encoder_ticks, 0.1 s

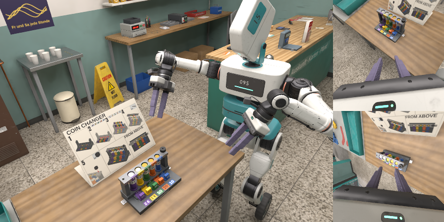R joints 115 50 -90 97 -93 76 142, 593 -217 312, 58 15 -80, -81 9 -58, 46. L joints 80 46 -54 106 -95 85 8, 528 128 245, 39 -43 -82, -75 -66 -1, 45. Torso joints 311. Base. Camera 1215 419 878, -63 -57 -53, -64 76 -6
3351,2614,1030,3156,996,2914,3668,46,2960,2568,1433,3260,967,3015,2144,45,311,0,0,2048

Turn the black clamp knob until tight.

done
